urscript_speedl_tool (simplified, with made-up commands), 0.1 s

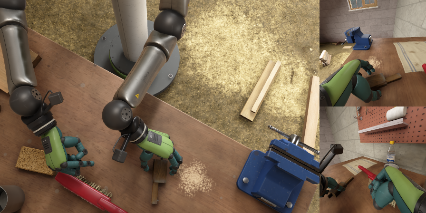R -172 793 56, 68 70 -21, -4 -26 -96, 0, tips 21 44 80, 18 48 125, 6 44 74, -10 40 66, -22 39 60. L 13 855 45, 0 86 -51, -100 4 6, 57, tips 15 -11 124, 23 -83 125, 6 -83 125, -10 -40 66, -22 -39 60. Camera 1766, 2 97 26, 100 -2 0

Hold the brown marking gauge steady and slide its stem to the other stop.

right: speedl(in_tool([0.000, 0.000, 0.000, 0.00, 0.00, 0.00]), a=5)
right: rq_move(255)
right: set_thumb([0.000, 0.000, 0.000])
right: set_index([0.000, 0.000, 0.000])
right: set_middle([0.000, 0.000, 0.000])
right: set_ring([0.000, 0.000, 0.000])
right: set_little([0.000, 0.000, 0.000])
left: speedl(in_tool([0.001, -0.001, 0.038, 0.00, 0.00, 0.00]), a=5)
left: rq_move(165)
left: set_thumb([0.000, -0.030, 0.000])
left: set_index([0.000, 0.037, 0.000])
left: set_middle([0.000, 0.037, 0.000])
left: set_ring([0.000, 0.000, 0.000])
left: set_little([0.000, 0.000, 0.000])
